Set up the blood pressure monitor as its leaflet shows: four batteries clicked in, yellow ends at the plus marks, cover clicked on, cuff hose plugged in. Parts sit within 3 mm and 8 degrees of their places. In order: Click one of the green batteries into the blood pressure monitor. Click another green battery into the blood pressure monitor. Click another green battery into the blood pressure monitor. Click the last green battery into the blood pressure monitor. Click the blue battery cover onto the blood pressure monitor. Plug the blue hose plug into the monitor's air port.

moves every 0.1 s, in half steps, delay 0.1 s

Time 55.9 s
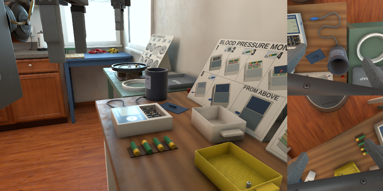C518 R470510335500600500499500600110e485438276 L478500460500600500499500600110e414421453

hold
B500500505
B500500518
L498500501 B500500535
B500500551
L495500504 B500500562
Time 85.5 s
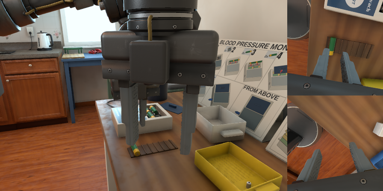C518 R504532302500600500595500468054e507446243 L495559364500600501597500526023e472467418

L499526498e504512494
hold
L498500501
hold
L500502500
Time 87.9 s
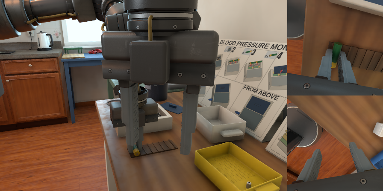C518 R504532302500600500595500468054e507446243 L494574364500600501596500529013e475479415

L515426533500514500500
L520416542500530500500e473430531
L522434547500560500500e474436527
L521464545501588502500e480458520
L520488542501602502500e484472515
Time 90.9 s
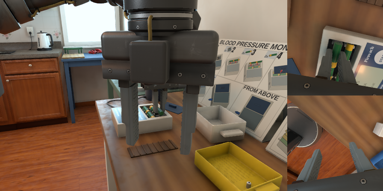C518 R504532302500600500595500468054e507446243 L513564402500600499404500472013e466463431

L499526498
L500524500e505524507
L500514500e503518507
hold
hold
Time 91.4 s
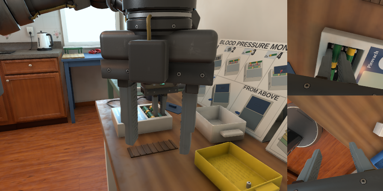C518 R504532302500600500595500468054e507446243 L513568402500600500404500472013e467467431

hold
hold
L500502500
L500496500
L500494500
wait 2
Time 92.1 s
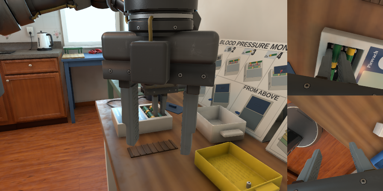C518 R504532302500600500595500468054e507446243 L513568402500600500404500472013e467467431

hold
L500498500500500500514
hold
hold
L500498500500500500496
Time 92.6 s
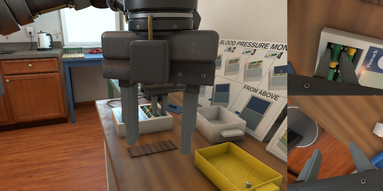C518 R504532302500600500595500468054e507446243 L513568402500600499404500472019e467466432

L500488500
L500470500
L493468498501500497500
L480484493503500492500
L478506493503500492500
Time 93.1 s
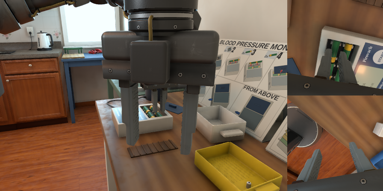C518 R504532302500600500595500468054e507446243 L512563402502600500404502472015e466463432

L489522498
L498524501
L502514499
hold
hold
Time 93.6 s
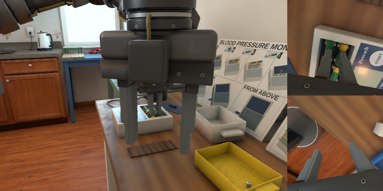C518 R504532302500600500595500468054e507446243 L510565401504600501404505472015e465464434

hold
L500490500
L503468503500498500500
L513454523500492500500
L524456547498484501500
L536472574498476501500
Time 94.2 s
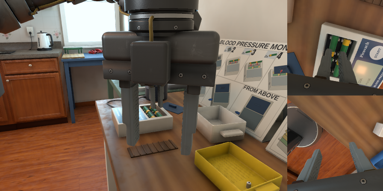C518 R504532302500600500595500468054e507446243 L512559404504600501405504468015e464461434

L548492593499470503509
L553502602499468503500e509536512
L555502601499468503500e513544506
L551504601499468503500e521552494
L548508593499468503500e529558476
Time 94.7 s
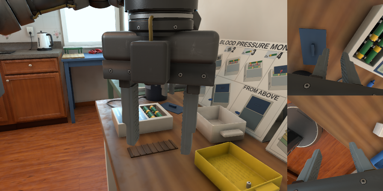C518 R504532303500600500595500468054e507446243 L525557428501600500417501444024e464466437

L532524563501478502500e526550473
L519534533502490499500
L506524511
L501508504
hold
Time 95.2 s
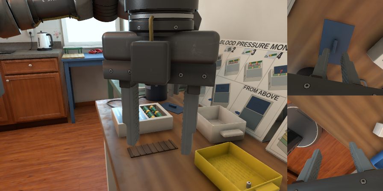C518 R504532302500600500595500468054e507446243 L530562440500600500426500433024e469477433

hold
L500520500500498500500
L501540502
L499548503e506544500
L499544503
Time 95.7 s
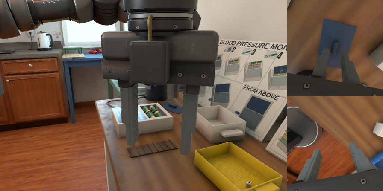C518 R504532302500600500595500468054e507446243 L530567441500600500426500433024e469479433

L498538501
L500532500
L500518500
hold
hold
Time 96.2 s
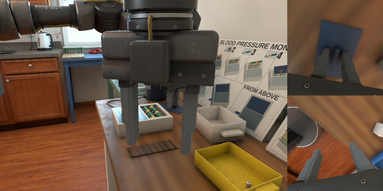C518 R504532302500600500595500468054e507446243 L530575441500600500426500433024e470487434

L500498500500500500476
hold
hold
hold
hold
hold
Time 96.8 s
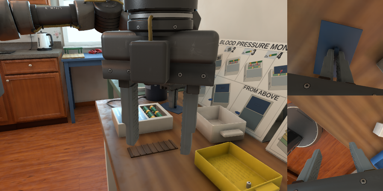C518 R504532302500600500595500468054e507446243 L530575441500600500426500433007e470487434

hold
hold
L500482500
L500458500
L499428498
L495412493500502500500
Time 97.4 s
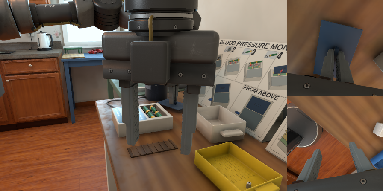C518 R504532303500600500595500468054e507446243 L530569441501600500426500433007e470484434

L481418471500510500500
L464440445499520503500
L451468427499530503500
L445490416498534501500
L440500409500534500500
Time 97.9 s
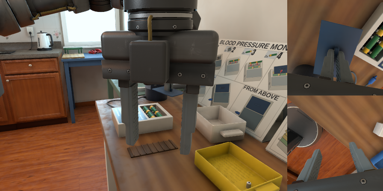C518 R504532302500600500595500468054e507446243 L523554429500600500416500446007e464469438

L441504411500534500500
L448506419498532501500
L455512432499526503500
L472524455499516503500
L486532480
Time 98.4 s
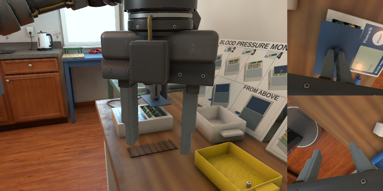C518 R504532302500600500595500468054e507446243 L509556408500600500405500470007e461465441

L497524497498502501500
hold
hold
hold
L500506500
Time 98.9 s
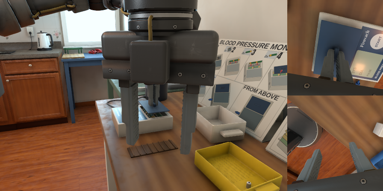C518 R504532303500600500595500468054e507446243 L508559407500600499404500472007e462468441

L500514500
L500516500
L500514500
L500514500
L500514500
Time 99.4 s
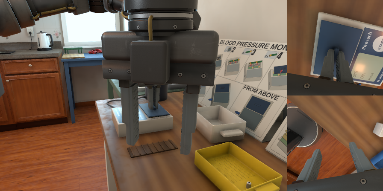C518 R504532302500600500595500468054e507446243 L508563407500600499404500472007e463470441

L500510500
hold
hold
L500502500
L500496500
hold
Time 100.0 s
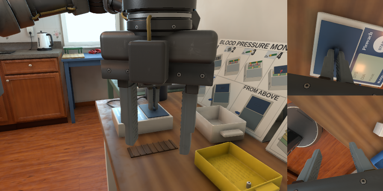C518 R504532302500600500595500468054e507446243 L508563407500600500404500472007e463471442

L500494500
hold
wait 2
L499498498500500500517
hold
hold
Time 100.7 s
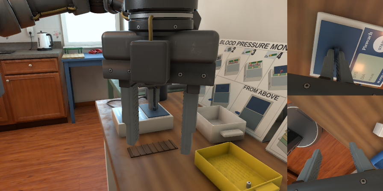C518 R504532303500600500595500468054e507446243 L509563407500600500404500472007e463470442

hold
hold
hold
hold
hold
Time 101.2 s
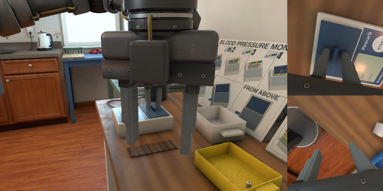C518 R504532302500600500595500468054e507446243 L508563407500600500404500472024e463470442

L499492503500498500500
L497472503500494500500
R497500510500508500500 L491464505500478500500
R495504532500528500500 L480470514500448500500
R491510561500552500500 L470484522500424500500e478486526
R489516594500578500500 L466496528500410500500e475484529
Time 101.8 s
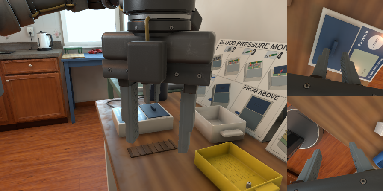C518 R504533305500600500592500461054e508446246 L506557408501600500411500455024e460467444

R487520612500596500500 L464500529500406500503e474496533
R484522617501604502500 L463500527498404501500e473502536
R484522617501604502500 L462500525498402501500e472494532
R484520617500604500500 L462500525500402500500e473494530
R484520617501604497500 L460500526501402502500
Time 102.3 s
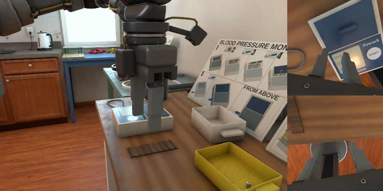C518 R500538332499600500533500406054e513447276 L497556415501600499475500403027e453465453

R484520617502602499500 L461500527501404502500e472504532
R484520617502602499500 L463500527500404500500e469490527
R486522614500604500500 L463500527500402500500e468490527
R486522614500604500500 L462500525500402500500e470502528
R486524614502602499500e460528605 L462500525501404502500e471510530
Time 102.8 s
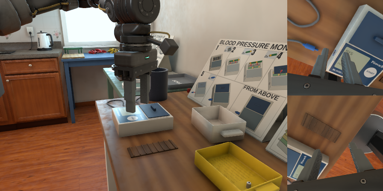C518 R497543363500600500443499418054e510454307 L487556422501600500559500419027e445464461

R488538599501588497500e458528593 L463502527500404500500e469502527
R491560567501560497500e474546567 L463502527500404500500e467488521
R496570536502534499500e494554541 L462504525500404500500e467492521
R502556512502514499500 L465510522500406500500e469508525
R504540500 L470522518501422502500e479520523
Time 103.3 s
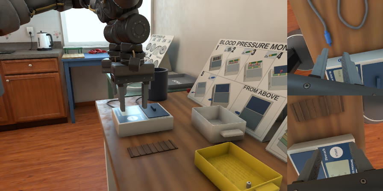C518 R493556385500600499405500470054e503464328 L477557429501600500600499494027e436464468

R500532500 L483536511501454502500e495528515
R500528500 L493536505500482500500e503524507
R500528500e509530501
R501522497 L500504500
L500498500500500500500
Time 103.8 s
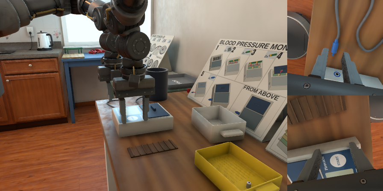C518 R494565385500600500404500471054e504471330 L473564432500600500595500532027e434470471

L500500500
hold
hold
hold
L500518500
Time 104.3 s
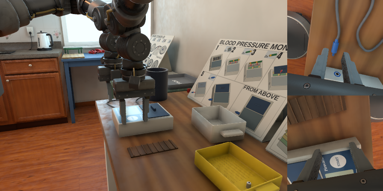C518 R494565385500600500404500471054e504472329 L473564432500600500595500532027e434470471

L500534500500498500500
L500542500
L503538501500498500500
L500534500
L500530500
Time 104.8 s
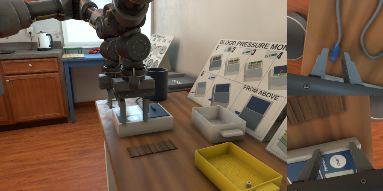C518 R494565385500600500404500471054e504472329 L473572432500600500594500533027e436475471

L502518499
hold
hold
L500500500500500500473
hold
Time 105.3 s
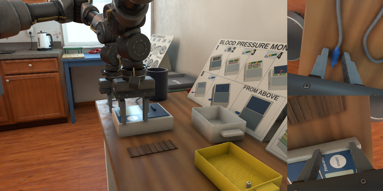C518 R494565385500600500404500471054e504472329 L473576432500600500594500533027e437478471

hold
hold
hold
hold
L504482499
L511468496500502500500
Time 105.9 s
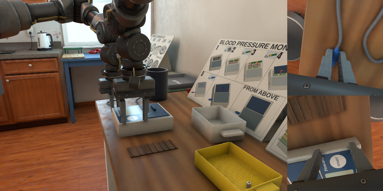C518 R494565385500600500404500471054e504472329 L473575432500600500594500533013e437478471

L529476485500506500500
L544492475500508500500
L540500470500506500500e539494468
L524500472500504500500e529492474
L511500483
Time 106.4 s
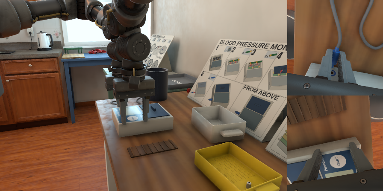C518 R494565385500600500404500471054e504472329 L481571427500600500596500529013e443475466

hold
hold
hold
hold
L501502497
L502502495
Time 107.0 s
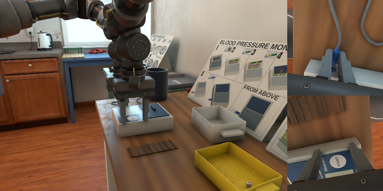C518 R494565385500600500404500471054e504472329 L481571425500600500596500528013e445474465

L505500490
L505500485
L506500483
L507500480
L507500478
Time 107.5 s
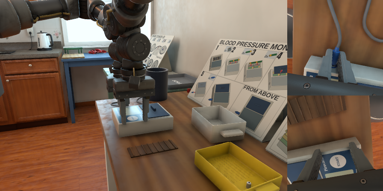C518 R494565385500600500404500471054e504472329 L482571423500600501596500529013e447474463

R501510497500500500500 L508500476
L507500478
L504500483
L502500495
L499500503
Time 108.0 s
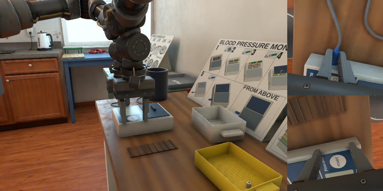C518 R494565385500600500404500471054e505472329 L482571421500600502596500529013e448474461

L500500504
hold
hold
R500510500 L500500504500500500514
L500500504500500500512
hold
